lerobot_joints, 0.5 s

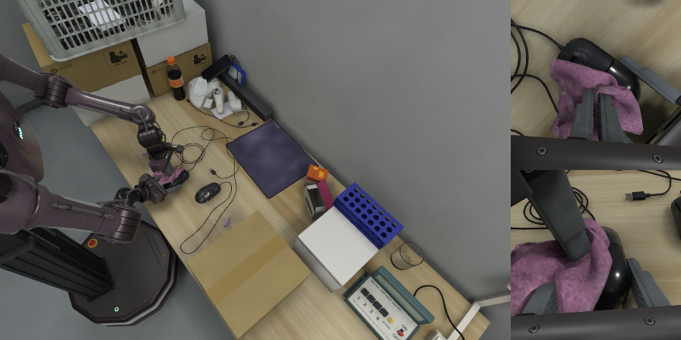R joints 32 8 -132 60 58 -48 -104, 402 2 15, 86 20 -48, 23 -97 0, 62. L joints 22 16 -51 77 -57 -55 60, 410 21 53, 7 -14 -99, -68 -73 5, 5. Torso joints 877. Base. Camera 341 -658 1080, 30 43 -85, 85 -53 3
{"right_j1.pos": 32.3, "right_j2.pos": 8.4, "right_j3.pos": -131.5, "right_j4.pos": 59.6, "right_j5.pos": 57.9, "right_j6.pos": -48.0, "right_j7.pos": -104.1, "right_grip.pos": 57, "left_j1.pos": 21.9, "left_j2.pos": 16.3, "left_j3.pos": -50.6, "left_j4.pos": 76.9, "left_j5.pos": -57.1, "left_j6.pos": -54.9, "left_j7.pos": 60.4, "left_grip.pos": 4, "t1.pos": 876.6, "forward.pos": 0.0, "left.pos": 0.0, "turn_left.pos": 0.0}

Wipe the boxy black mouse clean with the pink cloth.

{"right_j1.pos": 32.3, "right_j2.pos": 8.5, "right_j3.pos": -131.5, "right_j4.pos": 59.7, "right_j5.pos": 57.8, "right_j6.pos": -47.9, "right_j7.pos": -104.1, "right_grip.pos": 39, "left_j1.pos": 25.7, "left_j2.pos": 16.0, "left_j3.pos": -53.9, "left_j4.pos": 71.7, "left_j5.pos": -48.5, "left_j6.pos": -52.9, "left_j7.pos": 53.9, "left_grip.pos": 4, "t1.pos": 876.1, "forward.pos": 0.0, "left.pos": 0.0, "turn_left.pos": 0.0}
